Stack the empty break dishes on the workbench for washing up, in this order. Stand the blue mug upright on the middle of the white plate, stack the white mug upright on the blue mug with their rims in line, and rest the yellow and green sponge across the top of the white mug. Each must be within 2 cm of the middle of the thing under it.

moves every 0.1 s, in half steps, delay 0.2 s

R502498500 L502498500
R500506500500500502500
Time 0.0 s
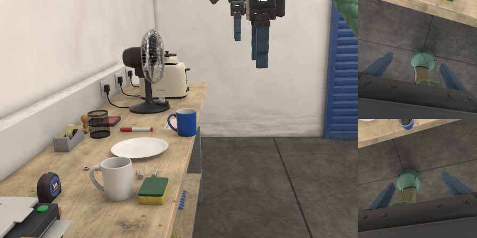C517 R549530576500600500512500599110e661477637 L536532425500600500512500599110e598499316

R494518500501500506500
R486538501501498512500
R474560502501498520500
R468574504500498527500
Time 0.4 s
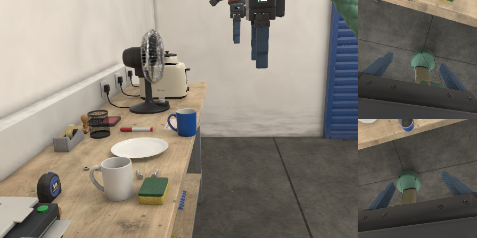C517 R549532576498600500513500599110e661478637 L536532425500600500512500599110e598499316

R464580505502496533500
R464576503503496536500
R466570502503496536500
R467570500503496538500
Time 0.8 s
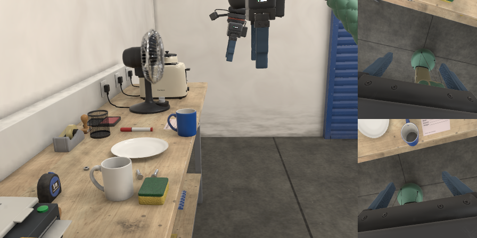C517 R540550577477597501510501600110e660484642 L536532425500600500512500599110e598499316

R467568502503496536500
R467570502503496536500
R466572502503496536500e476540520
R466572502502496534500e468546520
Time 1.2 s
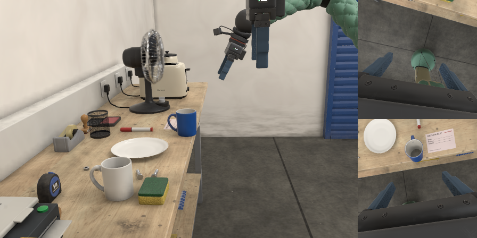C517 R533566578452588502507501600110e661491647 L536532425500600500512500599110e598499316

R467572502503496530500e462548520
R475562500502498524500e461542516
R485540499499498515500
R492522500500500508500
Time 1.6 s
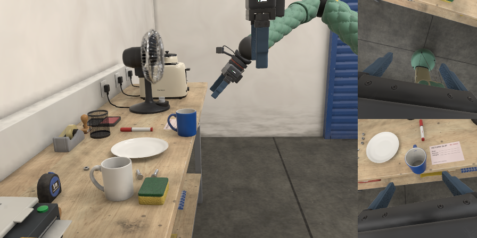C517 R526580578434576503504500600110e656501652 L536532425500600500512500599110e598499316

hold
hold
hold
hold
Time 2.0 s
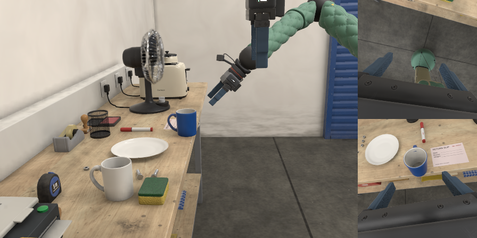C517 R523586578429571502504500600110e654505654 L536532425500600500512500599110e598499316

hold
R502494500
hold
R503496497
hold
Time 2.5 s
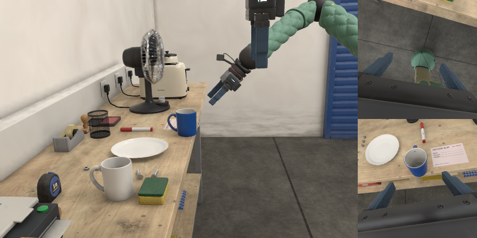C517 R523586578429571502504500600110e654505654 L536532425500600500512500599110e598499316

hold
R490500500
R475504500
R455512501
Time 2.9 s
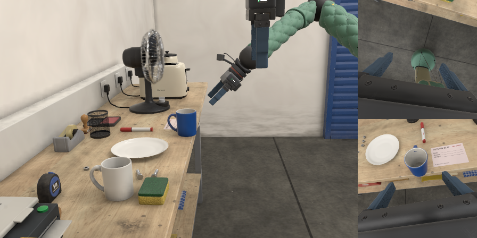C517 R523586578429571502504500600110e654505654 L536532425500600500512500599110e598499316

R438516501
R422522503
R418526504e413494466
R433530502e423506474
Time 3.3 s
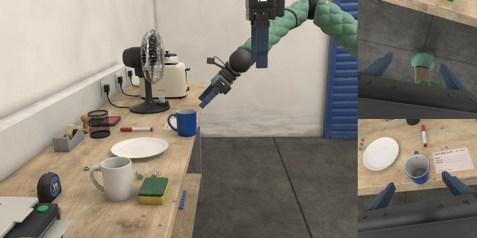C517 R512589578429571502504500600110e645503650 L536532425500600500512500599110e598499316

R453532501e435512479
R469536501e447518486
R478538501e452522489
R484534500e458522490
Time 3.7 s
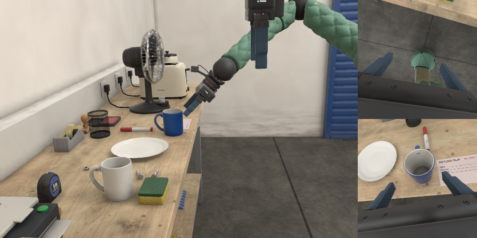C517 R499596579430571502504500600110e631502645 L536532425500600500512500599110e598499316

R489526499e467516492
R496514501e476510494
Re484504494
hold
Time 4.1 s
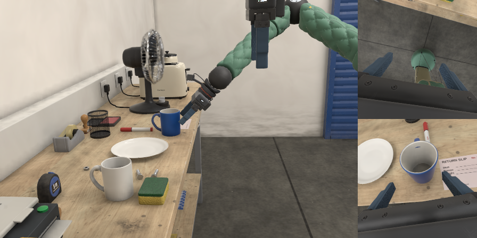C517 R494604579429571502504500600110e625506644 L536532425500600500512500599110e598499316

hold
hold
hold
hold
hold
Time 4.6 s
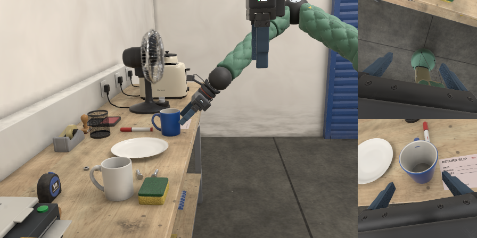C517 R494604579429571502504500600110e625507644 L536532425500600500512500599110e598499316

hold
R493498504
R480498509
R468498512502500500500
R458496514e459498477
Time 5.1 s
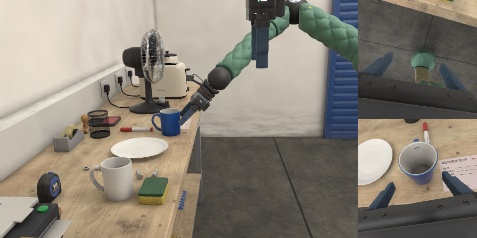C517 R494604580429571502504500600110e624507644 L536532425500600500512500599110e598499316

R453496510e457500476
R454496507e456500474
R464496503e459500475
R473494500
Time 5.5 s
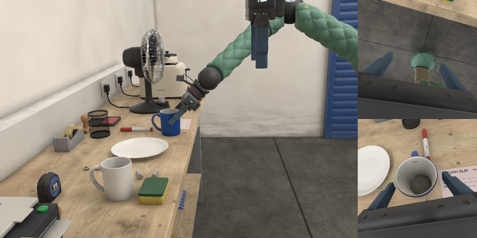C517 R483605582430571503504499600110e619506640 L536532425500600500512500599110e598499316

R487496499
hold
hold
R502496501500500500460
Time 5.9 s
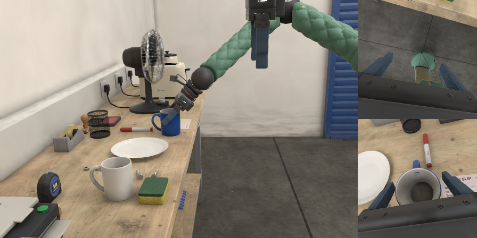C517 R478605583429571503504499600110e614505637 L536532424500600500512500599110e598499316

R502496500500500500460
R502498500500500500460
R502498500500500500460
R502498500500500500460
R502498500500500500490
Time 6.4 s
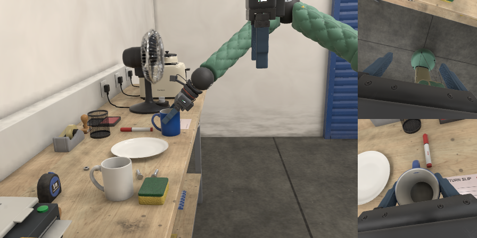C517 R478605583430571503504499600078e614505637 L536532424500600500512500599110e598499316

R502494500500500500490
R502482500500500500490
R501466498
R498444482500496500500
R491432463500494500500
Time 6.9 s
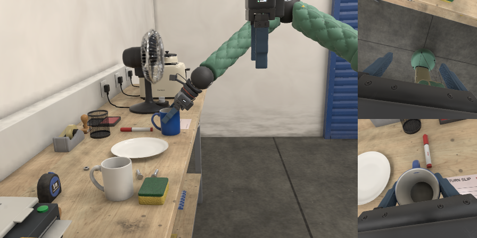C517 R478603583430571503504500600078e614504637 L536532425500600500512500599110e598499316

R480444435500490502500e464478462
R469470409500484502500e443516471
R464492396500480500500e430528466
R462500398498478500500e428514452
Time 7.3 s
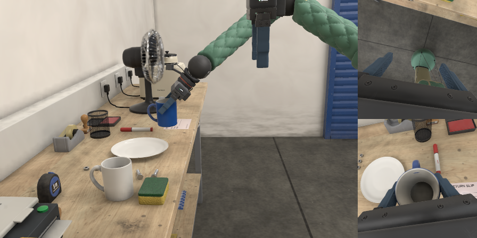C517 R475592572429571498497500600078e614497632 L537531424500600500512500599110e598498316

R468500403498480500500e433516455
R475498416500486500500e439536472
R485498438500492500500e452534479
R488496462499494502500
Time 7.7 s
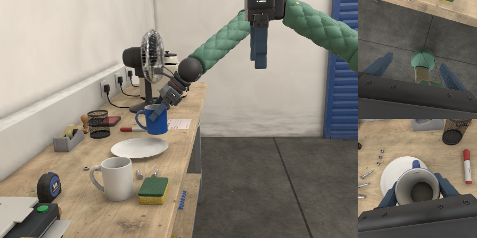C517 R467593553431571489484500599078e601500624 L536532425500600500512500599110e598499316

R496496483
hold
hold
hold
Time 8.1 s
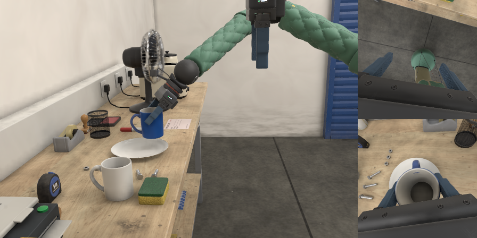C517 R464593543431571486480500598078e596504622 L536532424500600500512500599110e598499316

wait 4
R493498496
R480502486
R462510470e447522462
R450516463e438548466
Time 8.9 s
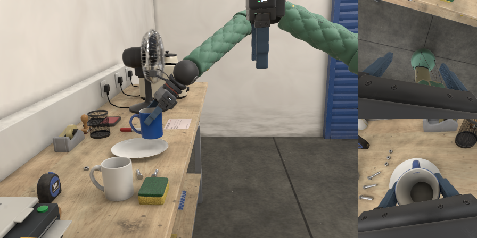C517 R463593543431571485480500598078e595504621 L536532424500600500512500599110e598499316

R457526469e443564479
R476532485e459564494
R492528494e470550497
R502522500500500500531e478532495
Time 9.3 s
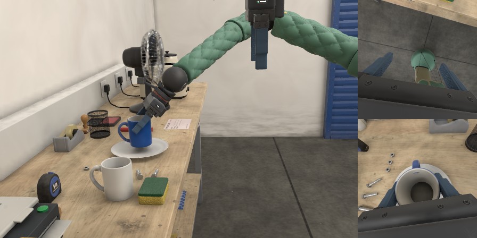C517 R453599536431571486480500598078e586511616 L536532424500600500512500599110e598499316

R504510501500500500500
hold
hold
hold
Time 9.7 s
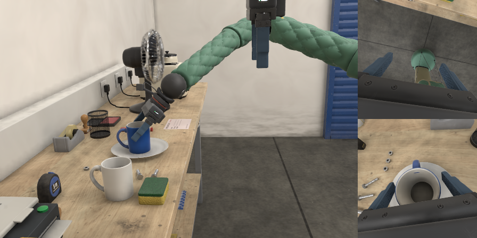C517 R452603535431571485480500598109e583516617 L537532424500600500512500599110e598498316

hold
hold
L505496503
hold
R504496501 L500498502
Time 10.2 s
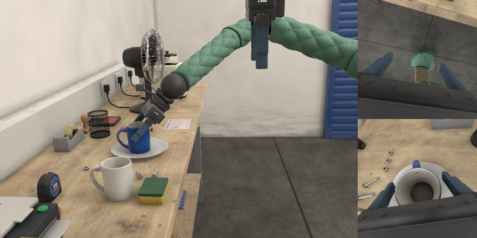C517 R452603535431571485480500598109e583517617 L536532424500600500512500599110e598498316

R515490502 L491506506500500502500
R529484507 L479516514
R548472513 L460530522501502504500
R566464519e537488532 L443542529502504508500
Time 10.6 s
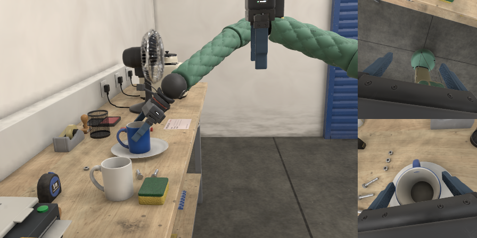C517 R453603535431571486480500598109e584516617 L535533424500600500512500599110e598499316

R579454530e552486545 L428554534501504512500e451508535
R584452541e564486552 L420560536501504514500e448508538
R581452554e571488554 L417562539504506516500e444514539
R576454566e576494555 L415564538504506517500e443518537
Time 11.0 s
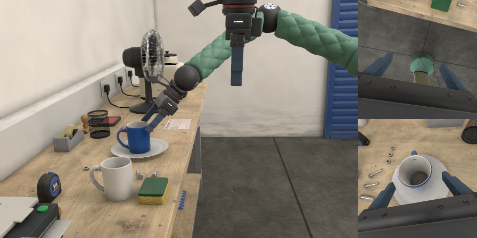C517 R466596539431571486480500598109e594512626 L523542430495600501515499599110e590500321

R569458571e577500555 L416562537504506517500e444520539
R568458576e579506555 L415562538505508519500e444522541
R568460576e581512552 L415562538503508520500e444524541
R566460574e580516548 L416562537502506518500e445526543
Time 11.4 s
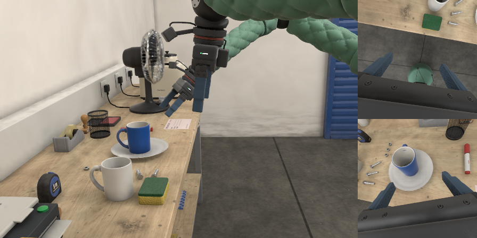C517 R482587552431571486480500598109e613510639 L505556438484599504519499598110e581503328

R560464570e575520543 L414562536504506517500e443530545
R551468557 L416560535504506517500e447530542
R539474542 L414562534504506517500e444532547
R525484525 L417560533504506516500e446534548
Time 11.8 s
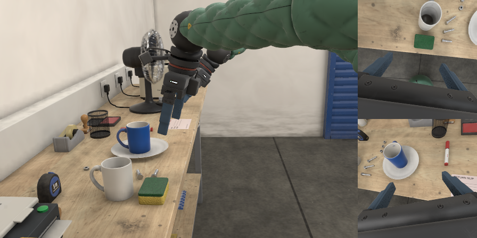C517 R495579568431571485480500598109e633513651 L487570446472596507524499597110e571507335

R511490512 L423558531503504514500e448534550
R505494503 L432552527503504512500e452534547
L451534520e462528538
L467520510501500506500e472520530
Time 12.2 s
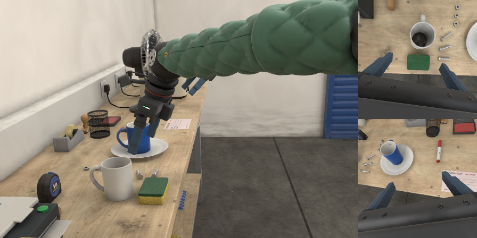C517 R501576575431571485480501598109e642516655 L469584453463592511528500596110e561513344

L487506505501500504500
hold
L501496498
hold
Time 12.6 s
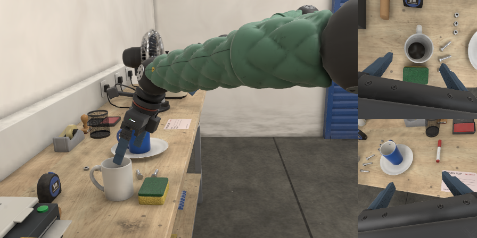C517 R501575575431571485480500598109e642516655 L461590457460591512529500596110e556516349

R501498498
hold
L503496497
R502496493 L505494495
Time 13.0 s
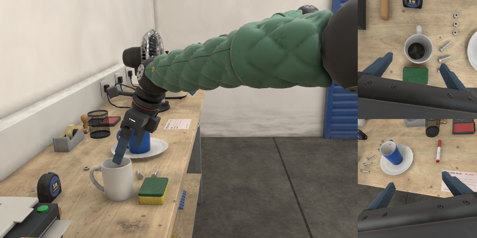C517 R501575575431571485480500598109e642516655 L460589457460591512529500596110e556516349

hold
hold
R501496498 L501498498
hold
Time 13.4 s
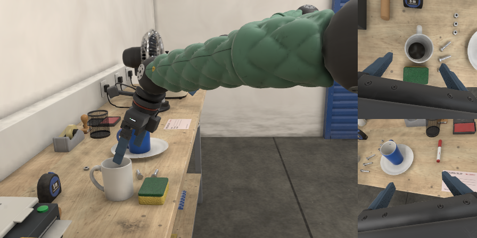C517 R501575575431571485480500598109e641516655 L461589457459591512529500596110e556516348

L500500498
L488506503
L475518508
L466534511502500500500
L462544512e466532539
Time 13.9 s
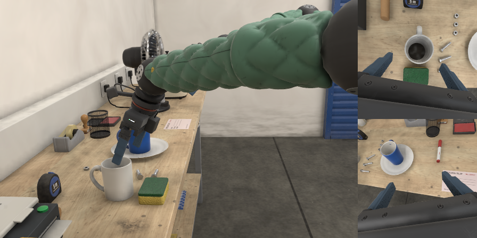C517 R501575575431571485480500598109e641516655 L460590457459591512529500596110e556517349

L469550510e468530539
L481546505
L490538502
L496530501
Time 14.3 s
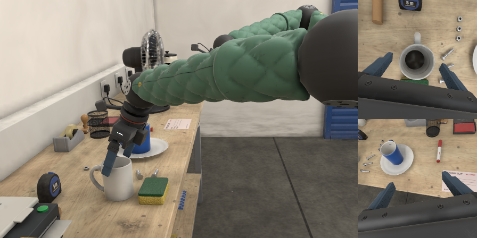C517 R501576575431571485480500598109e641516655 L452599460460591512529500596110e551521355

L498514499
hold
hold
L504498499
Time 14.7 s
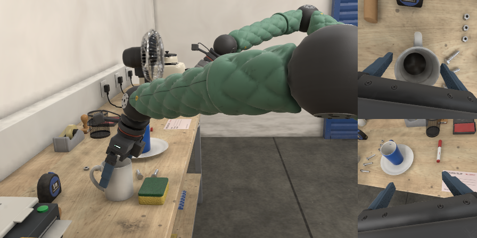C517 R501575575431571485480500598109e642516655 L450606460460591513529500596110e549525356

hold
L501498498500500500460
L501498498500500500460
L501496498500500500460
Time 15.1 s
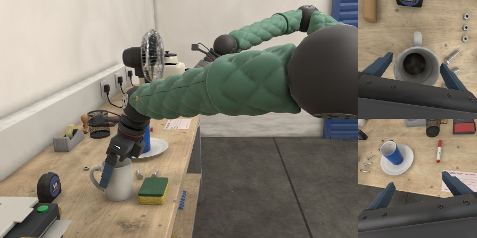C517 R501575575431571485480500598109e642516655 L450606460460591513529500596110e549525356

L503496497500500500460
L503496497500500500490
L501496498500500500490
L501492498500500500490
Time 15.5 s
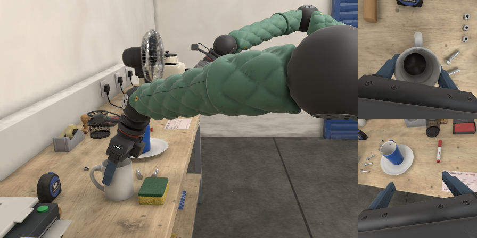C517 R501575575431571485480500598109e642516655 L450606460460591513529500596080e549525356

L501480498
L502462501e497490513
L504438507e498482517
L504420517e498476523
L505414538e491474539
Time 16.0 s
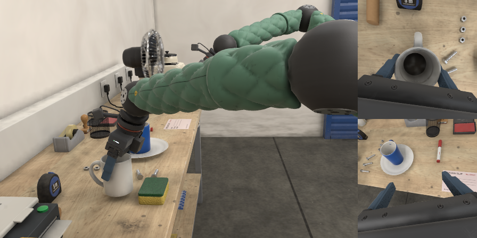C517 R501575575431571485480500598109e642516655 L450602461460591512529500596080e549524356

L507420560e483474558
L508438582e476480576
L507460593e472488585
L509472601e469494592
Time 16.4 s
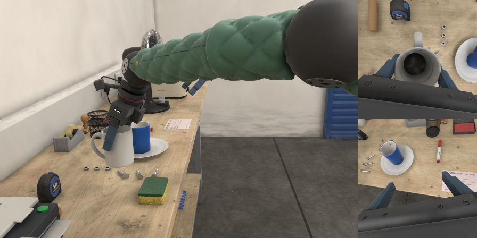C517 R501575575431571485480500598109e642516655 L451585471460591512529500596080e549516362

L509478601e470498594
L510484600e472502595
L511484602e474506601
R503496497 L511484602e476508603
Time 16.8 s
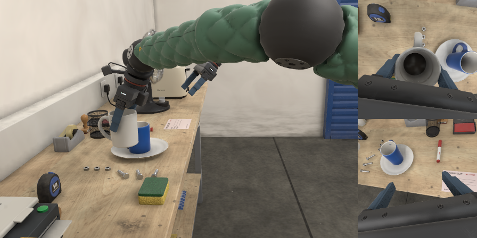C517 R501576575431571485480500598109e641516655 L452581493460591512529500596080e545512379

L508484601e480510604
L509484603e481514608
L509484597e485516605
L510482590e488516600
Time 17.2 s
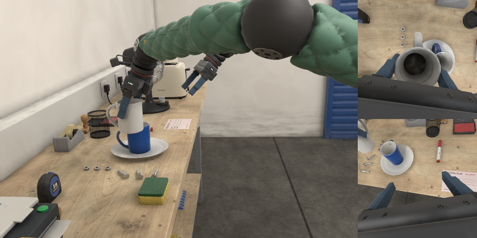C517 R501576575431571485480500598109e641515655 L453578516460591512529500596080e541511398

L508486574e491520587
L507488552e492520568
L504490532e494518551
L503492512
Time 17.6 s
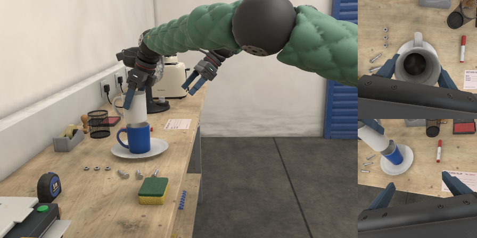C517 R501576575431571485480500598109e641515655 L455576534460591512529500596080e540511416

hold
hold
hold
hold
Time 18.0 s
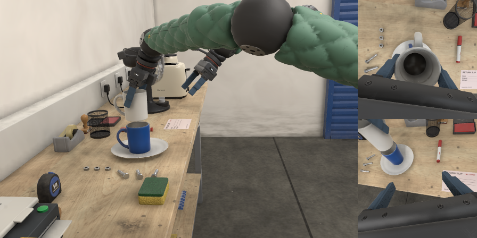C517 R501575575431571485480500598109e641515655 L455576537460591512529500596080e540511420

L504502499
L506510499
L505516497
L503514497
L503514497
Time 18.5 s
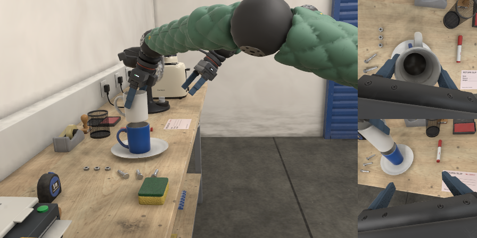C517 R501575575431571485480500598109e641515655 L455577538460591512529500596080e540512420

L503510497
L501506498
L501504498500500500531
hold
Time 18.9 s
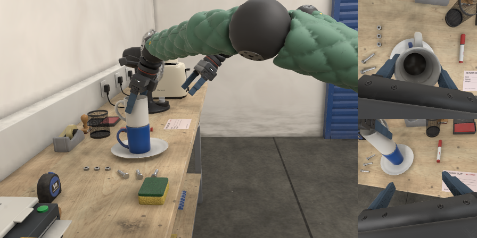C517 R501575575431571485480500598109e641515655 L455581537460591512529500596080e539514420

hold
hold
hold
hold
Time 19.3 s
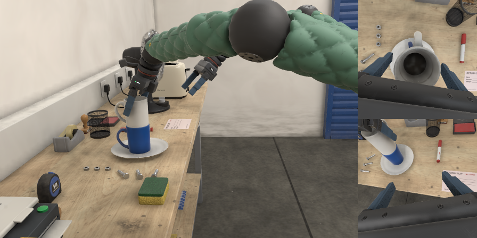C517 R501575575431571485480500598109e641515655 L455582537460591512529500596110e539514420

hold
hold
L503494497
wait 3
L515490494
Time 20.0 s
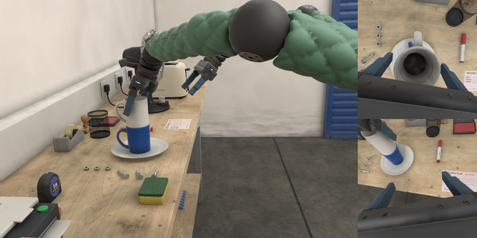C517 R501575575431571485480500598109e641515655 L455582537460591512529500596110e539514420

L532480488e504492499
L552468479e510476483
L570462468
L573472447500498500500
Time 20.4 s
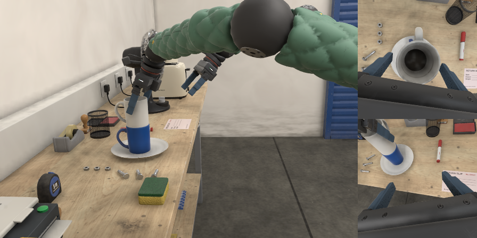C517 R501576575431571485480500598109e641515655 L459580536460591512529500596110e540512418

L567490422e512482431
L546516404499496496500e508498424
L526534397499494496500e502514425
L516544397499494494500e501522428
